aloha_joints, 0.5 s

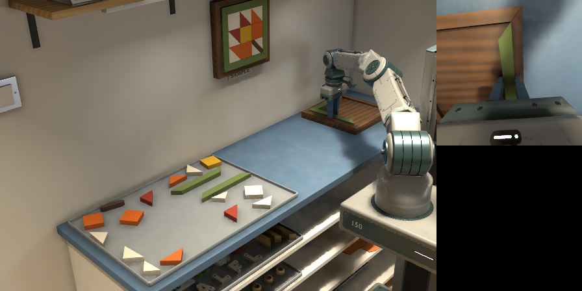R joints -39 -74 -136 38 -44 79 -25, -384 -555 43, 0 1 -100, 100 0 0, 25. Torso joints 441. Base. Camera 1295 625 918, -60 -67 -44, -73 69 -5
[-0.676, -1.285, -2.369, 0.672, -0.760, 1.375, -0.432, 0.22, 0.441, 0.000, 0.000, 0.000]

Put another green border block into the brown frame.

[-0.679, -1.283, -2.373, 0.672, -0.763, 1.379, -0.429, 0.36, 0.441, 0.000, 0.000, 0.000]
